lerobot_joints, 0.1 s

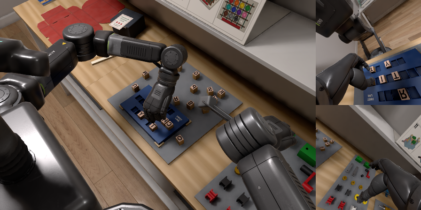R joints 131 59 -111 128 -103 74 -109, 434 -211 1032, 0 0 -100, 100 0 0, 96, tips 15 -12 123, 21 106 124, 4 106 125, -13 107 122, -28 104 102. L joints 82 33 -87 91 115 -99 -107, 386 131 852, 0 0 -100, 97 23 0, 14, tips 15 -27 123, 15 -67 125, 6 -44 68, -10 -42 60, -22 -40 54. Torso joints 250. Base. Camera 115 -338 1612, 32 52 -79, 77 -63 -11
{"right_j1.pos": 131.4, "right_j2.pos": 58.5, "right_j3.pos": -111.1, "right_j4.pos": 128.0, "right_j5.pos": -103.3, "right_j6.pos": 73.6, "right_j7.pos": -108.6, "right_grip.pos": 100, "right_thumb_x.pos": 15.0, "right_thumb_y.pos": -12.0, "right_thumb_z.pos": 123.1, "right_index_x.pos": 21.1, "right_index_y.pos": 105.6, "right_index_z.pos": 124.2, "right_middle_x.pos": 4.0, "right_middle_y.pos": 106.3, "right_middle_z.pos": 125.3, "right_ring_x.pos": -12.5, "right_ring_y.pos": 106.7, "right_ring_z.pos": 121.6, "right_little_x.pos": -28.1, "right_little_y.pos": 104.4, "right_little_z.pos": 102.2, "left_j1.pos": 82.4, "left_j2.pos": 33.2, "left_j3.pos": -86.7, "left_j4.pos": 90.9, "left_j5.pos": 114.8, "left_j6.pos": -98.6, "left_j7.pos": -106.9, "left_grip.pos": 14, "left_thumb_x.pos": 14.7, "left_thumb_y.pos": -26.8, "left_thumb_z.pos": 123.5, "left_index_x.pos": 15.4, "left_index_y.pos": -66.9, "left_index_z.pos": 125.3, "left_middle_x.pos": 6.1, "left_middle_y.pos": -43.9, "left_middle_z.pos": 67.5, "left_ring_x.pos": -10.5, "left_ring_y.pos": -41.9, "left_ring_z.pos": 60.2, "left_little_x.pos": -22.0, "left_little_y.pos": -40.0, "left_little_z.pos": 53.6, "t1.pos": 249.6, "forward.pos": 0.0, "left.pos": 0.0, "turn_left.pos": 0.0}

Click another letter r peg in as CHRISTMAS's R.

{"right_j1.pos": 131.5, "right_j2.pos": 58.5, "right_j3.pos": -111.0, "right_j4.pos": 128.0, "right_j5.pos": -103.3, "right_j6.pos": 73.6, "right_j7.pos": -108.6, "right_grip.pos": 100, "right_thumb_x.pos": 14.9, "right_thumb_y.pos": -12.0, "right_thumb_z.pos": 123.1, "right_index_x.pos": 21.1, "right_index_y.pos": 105.6, "right_index_z.pos": 124.3, "right_middle_x.pos": 3.9, "right_middle_y.pos": 106.3, "right_middle_z.pos": 125.3, "right_ring_x.pos": -12.6, "right_ring_y.pos": 106.7, "right_ring_z.pos": 121.6, "right_little_x.pos": -28.2, "right_little_y.pos": 104.3, "right_little_z.pos": 102.2, "left_j1.pos": 82.2, "left_j2.pos": 35.4, "left_j3.pos": -84.3, "left_j4.pos": 83.9, "left_j5.pos": 116.5, "left_j6.pos": -93.7, "left_j7.pos": -99.1, "left_grip.pos": 14, "left_thumb_x.pos": 14.7, "left_thumb_y.pos": -26.2, "left_thumb_z.pos": 124.0, "left_index_x.pos": 15.3, "left_index_y.pos": -66.5, "left_index_z.pos": 125.2, "left_middle_x.pos": 6.1, "left_middle_y.pos": -43.2, "left_middle_z.pos": 72.0, "left_ring_x.pos": -10.4, "left_ring_y.pos": -41.3, "left_ring_z.pos": 64.0, "left_little_x.pos": -21.3, "left_little_y.pos": -39.6, "left_little_z.pos": 58.2, "t1.pos": 249.3, "forward.pos": 0.1, "left.pos": 0.0, "turn_left.pos": 0.0}
